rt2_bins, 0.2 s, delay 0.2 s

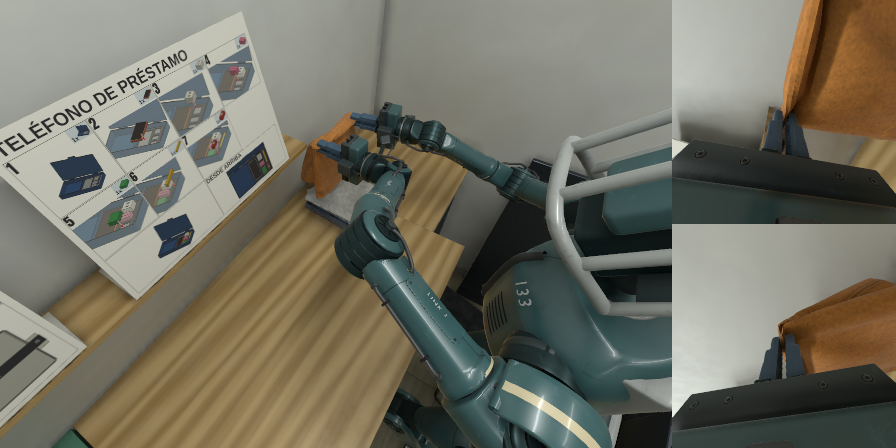R 651 -234 280, 96 26 -4, -5 1 -100, 7. L 646 -91 278, 100 5 -5, -5 0 -100, 6. Base. Camera 197 418 825, 39 -48 -79, -78 -63 0

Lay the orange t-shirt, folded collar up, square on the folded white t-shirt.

0 143 130 127 127 127 128 237 142 130 127 128 127 129 238 128 128 128
